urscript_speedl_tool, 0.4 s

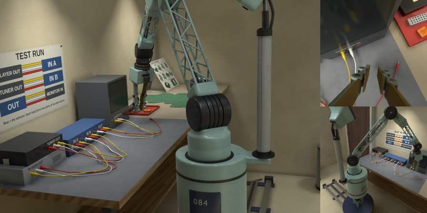R -150 525 2282, -14 98 17, 78 0 63, 26. Base. Camera 1434, -1 23 97, 100 5 0

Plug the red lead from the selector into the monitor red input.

speedl(in_tool([0.052, 0.198, 0.014, -0.08, 0.10, 0.41]), a=5)
rq_move(218)
set_base([0.000, 0.000, 0.000])
